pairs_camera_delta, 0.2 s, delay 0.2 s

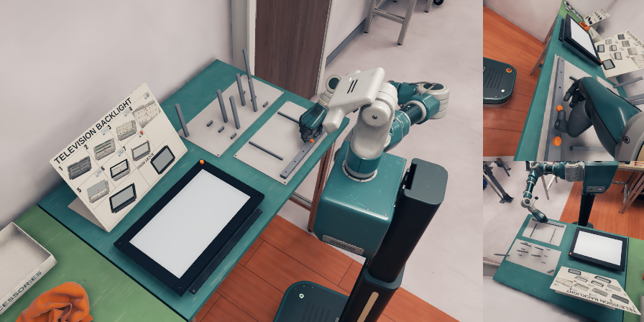R 259 -80 1612, -5 69 72, -77 43 -47, 11, tips 17 29 107, 17 66 108, 6 43 74, -10 40 66, -21 39 59. Base. Camera 1205, -1 -65 -76

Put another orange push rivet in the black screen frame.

position x=+0 y=+10 z=+13 grip=-1 thumb thumb_x=+0 thumb_y=+0 thumb_z=+0 index index_x=+0 index_y=+0 index_z=+0 middle middle_x=+0 middle_y=+0 middle_z=+0 ring ring_x=+0 ring_y=+0 ring_z=+0 little little_x=+0 little_y=+0 little_z=+0 | base forward=+0 left=+0 turn_left=+0.0
